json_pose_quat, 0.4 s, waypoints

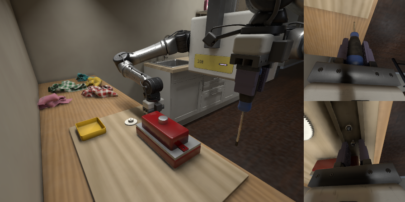R 355 -120 34, 0 0 -100, -100 3 0, 22. L 407 303 317, 0 0 -100, -100 3 0, 29. Base. Camera 761 436 427, -53 -75 -40, -80 59 -3
{"right": {"position": [0.355, -0.120, 0.034], "rotation": [0.000, -0.697, 0.717, -0.001], "gripper": 0.022}, "left": {"position": [0.407, 0.303, 0.317], "rotation": [0.000, 0.696, -0.718, 0.000], "gripper": 0.029}, "base": [0.000, 0.000, 0.000]}

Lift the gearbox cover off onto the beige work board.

{"right": {"position": [0.367, -0.094, 0.144], "rotation": [0.001, -0.696, 0.718, -0.001], "gripper": 0.058}, "left": {"position": [0.407, 0.303, 0.318], "gripper": 0.000}}
